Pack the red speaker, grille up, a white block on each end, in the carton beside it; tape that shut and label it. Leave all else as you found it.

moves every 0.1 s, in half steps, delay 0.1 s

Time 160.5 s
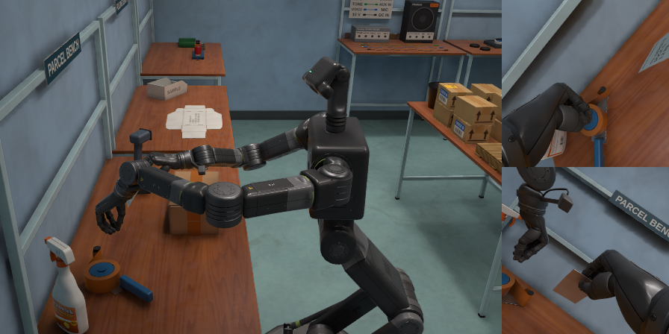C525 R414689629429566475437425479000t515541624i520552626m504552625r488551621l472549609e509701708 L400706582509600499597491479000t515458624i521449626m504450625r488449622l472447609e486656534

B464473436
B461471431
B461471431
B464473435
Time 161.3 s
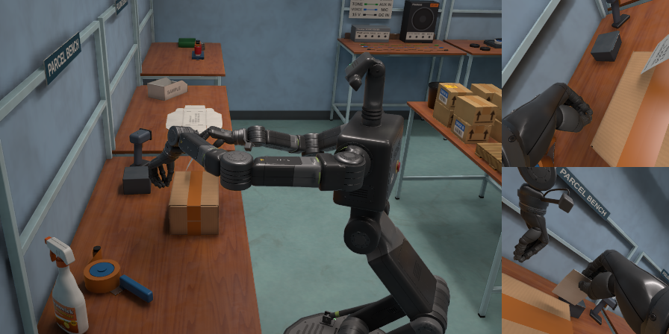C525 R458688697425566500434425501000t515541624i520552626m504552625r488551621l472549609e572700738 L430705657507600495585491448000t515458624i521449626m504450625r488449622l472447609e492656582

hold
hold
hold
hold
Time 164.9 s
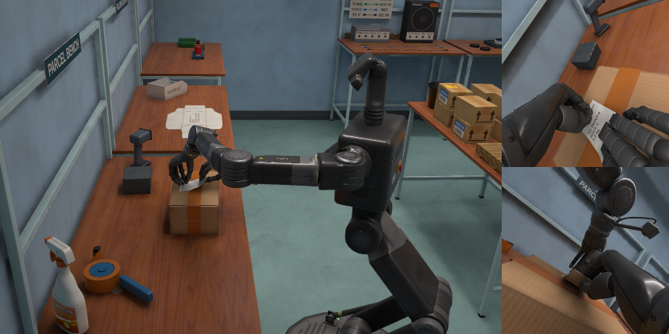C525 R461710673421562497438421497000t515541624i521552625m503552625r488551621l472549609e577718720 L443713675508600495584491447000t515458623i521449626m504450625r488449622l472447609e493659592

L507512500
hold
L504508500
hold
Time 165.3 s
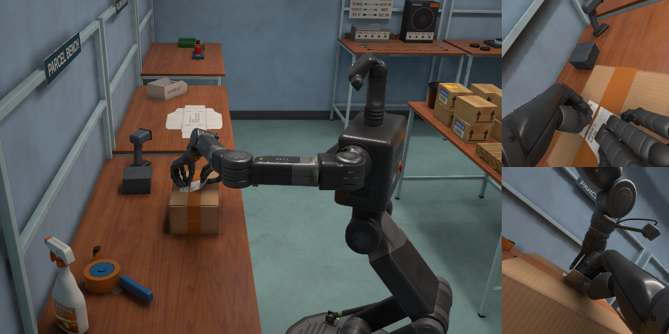C525 R461711673421562496438421497000t515541624i521552625m503552625r488551621l472549609e577718720 L444715675507600496584492447000t515459623i521449625m504450625r488449622l472447609e493660591

hold
Rt500505498i499496498m501497498
Rt499500500i500499500m500499500
R503498501t500499500i500501500m500501500r500501500l500501500
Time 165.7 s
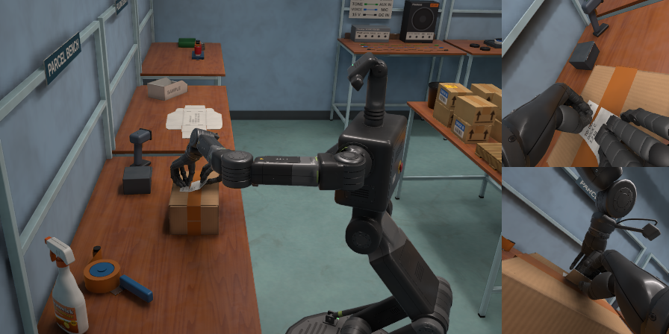C525 R461711673421562496438421497000t515541624i521552625m503552625r488551621l472549609e577718720 L444715675507600496584492447000t515459623i521450625m504450625r488449622l472447609e493660592

R505496501t500498500i500502500m500502500r500502500l500502500 Li500501500
R513496502t500498500i500502500m500503500r500503500l500503500
R520498502t500497500i500503500m500503500r500504500l500504500 Lt500498499
R531498501t500490500i500509500m500509500r500509500l500510500
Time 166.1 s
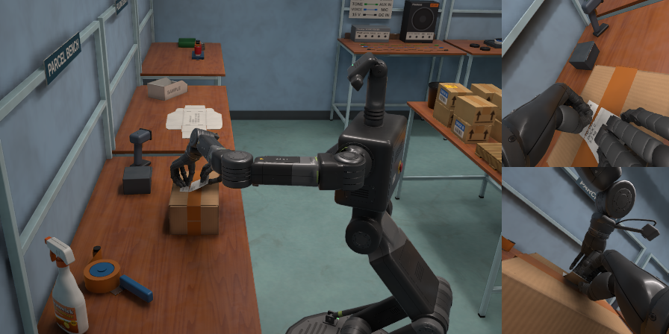C525 R462711673421562497438421497000t515539624i521554625m503554625r488553621l472551609e578719720 L444715675508600496584492447000t514459623i521451625m504450625r488449622l472447609e493660592

R538494501t500489500r500510501l500513500 Li500499500
R542494501500498500500t500490500m500506500l500509500
R544494505t500494500l500506500
R546482515 Lt502490497i500502499m500502499
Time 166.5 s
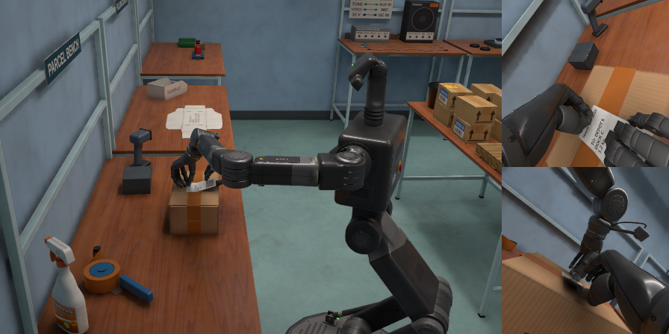C525 R468711674421562496438421497020t515528624i521563625m503562625r488563622l472563609e582720722 L445715676508600496584491447000t514460623i521452625m504451625r488449622l472447609e493660592

R544466528m501501500 L503506498t504476490i499510495m500506497
R544456537 L513506499t506464480i498518490m501509495
R545456539t501501500 L525506499t506465480i497519490m501509495
R547456538t501502500e524476551 L535506501
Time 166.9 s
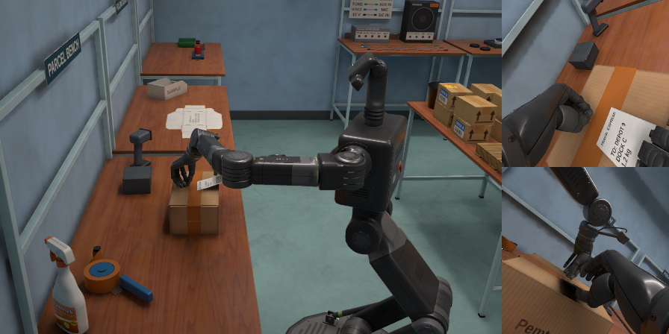C525 R476706678422562496438421496023t515525624i521563625m504564625r488564622l472566609e587719729 L445715675508600496584492447000t514454622i522451625m504451624r488449622l472447609e493660591

R545458534e522474547 L537506500t507469482
R528472521t500502500 L537506500t506474484i498518491m500509495
R512488509t500502500 L537506500t504481489i499513494m500507497
Rt500502500 L537506500t503489494i500509497m500504498
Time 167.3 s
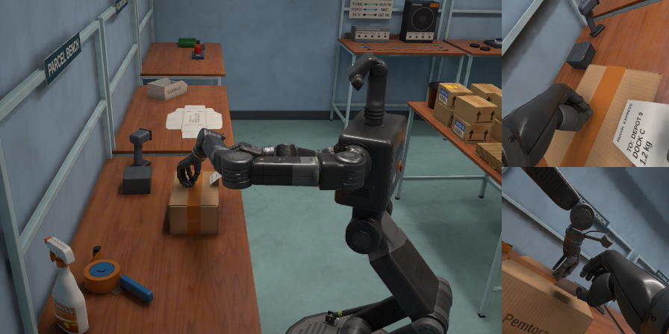C525 R484699684421562496438421497022t516527624i521563625m504564625r488564622l472566609e592715738 L451715676507600496584492447000t513452621i521450625m503450625r488449622l472447609e493660589

L535506501t501499499i499502500m501501500
Rt499502500 L535504501t499512504i498497502m501500501r500504500l500503500
L539506500l500504500
L542506501
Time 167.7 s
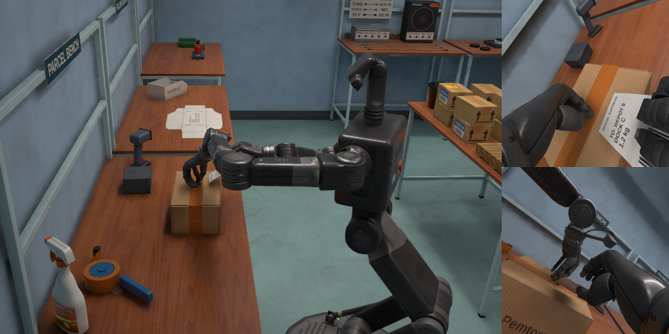C525 R484699684422562496438422497019t515529624i521563625m504564625r488564622l472566609e592715738 L456715676507600496584492447000t514448618i523452625m503449625r488450622l472447609e493659588

L539506500t499509503i501500500
Rt500500501 L538506501t498509502i501499500
Rt500499501 L536506502t498509502
L529506502i501498501
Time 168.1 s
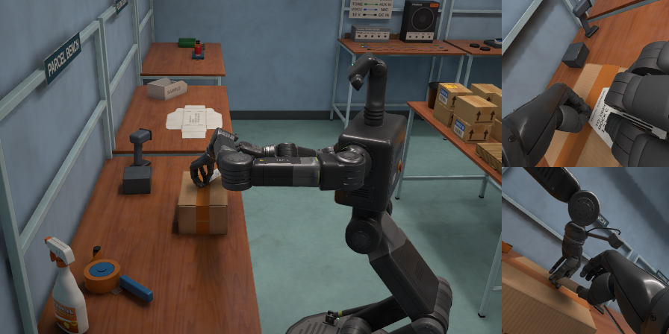C525 R484699684422562496438421497018t515530624i521563625m504564625r488564622l472566609e592715738 L462715676507600496584492447000t514450619i524453624m503451625r488453622l472451609e493660587

Lt497509502
Li502497501
Lt499496497i500504498m501504498
Rt500500499 Lt501486494i498509496m501506497
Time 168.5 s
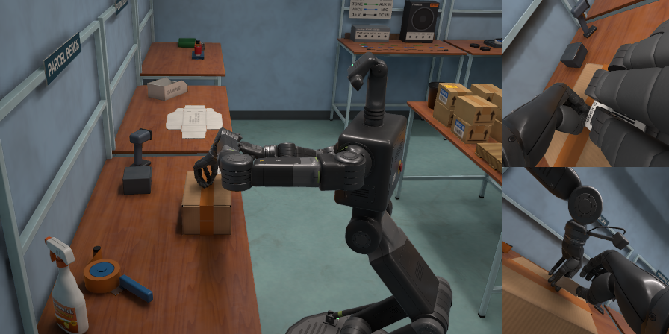C525 R484699684422562496438421497019t515529625i521563625m504564625r488564622l472566609e592715738 L465715676507600496584492447000t514451618i524454624m503451625r488453622l472451609e493660586

R513490515498502497500t500494499i500505500m500505500r500505500l500505500 L508490498t501490496i498506497m500503498r499497501l499497501e499488503
R535474540498506489500t500487499i500511500m500510500r500510500l500511500 L508462498t500511504i499490503m499487502r499485502l496486503
R559462570499510482500t501480499i500515500m500515501r500514500l500513500 L508440482501500502500t499534507i499470505m498470503r499469501l499470502
R578464591498512476500t501476498i500516500m500515500r500512500l501513500e551436581 L508432454504500507500t500540506i498461503m499466502r500470500l500471500
